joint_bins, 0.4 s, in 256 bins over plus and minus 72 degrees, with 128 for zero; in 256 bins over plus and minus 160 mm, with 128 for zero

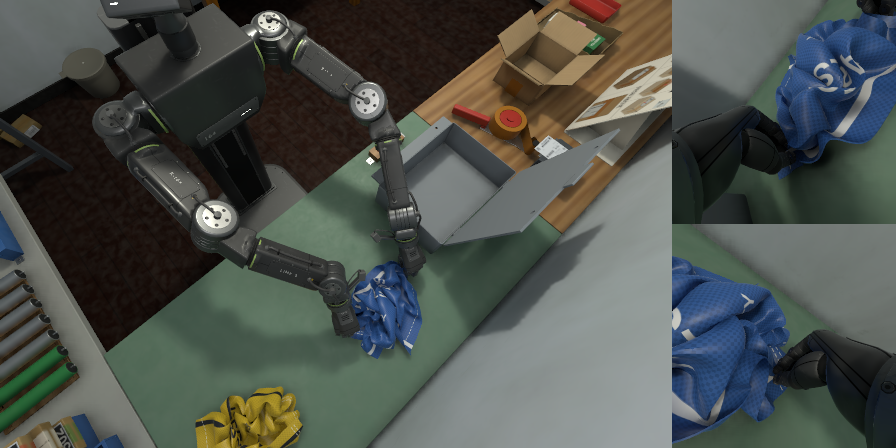R joints 82 2 -116 37 66 -51 76, 719 -94 21, 2 0 -100, 93 -36 2, 0, tips 12 36 105, 18 46 106, 3 45 107, -11 46 104, -25 47 93. L joints 85 17 -119 48 90 -27 25, 712 134 14, 2 -1 -100, -96 28 -2, 1, tips 13 -32 104, 18 -46 105, 3 -45 105, -11 -40 102, -24 -41 92. Torso joints 693. Base. Camera 736 -154 951, -26 23 -94, 67 75 -1

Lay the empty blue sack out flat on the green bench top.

135 139 127 145 132 138 111 133 128 117 127 127 136 127 128 137 127 129 134 127 130 136 127 128 128 128 128 128 128 128 0 128 128 128 128 128 128 128 128 128 128 128 128 128 128 128 128 128 128 128
